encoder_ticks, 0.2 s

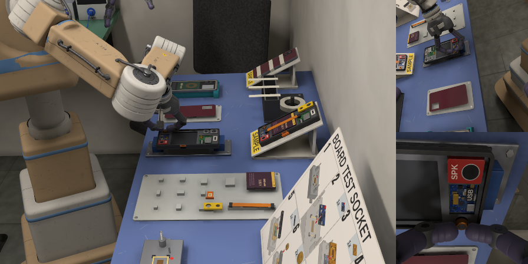R joints 48 52 -66 122 -69 -22 -11, 300 -205 44, 11 36 -92, -92 39 5, 6, tips 0 -12 130, 0 11 131. L joints 73 39 -47 126 -76 18 144, 297 66 301, -10 -74 -67, -83 43 -35, 126, tips 0 75 146, 0 -74 147. Torso joints 585. Base. Camera -22 -1456 800, 27 81 -51, 93 -35 -6
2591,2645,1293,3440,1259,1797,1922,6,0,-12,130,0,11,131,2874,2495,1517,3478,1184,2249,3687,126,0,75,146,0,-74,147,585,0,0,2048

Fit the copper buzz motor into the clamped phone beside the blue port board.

2589,2644,1293,3436,1261,1797,1918,0,0,-7,127,0,2,126,2874,2496,1517,3478,1184,2249,3687,126,0,75,146,0,-74,147,585,0,0,2048
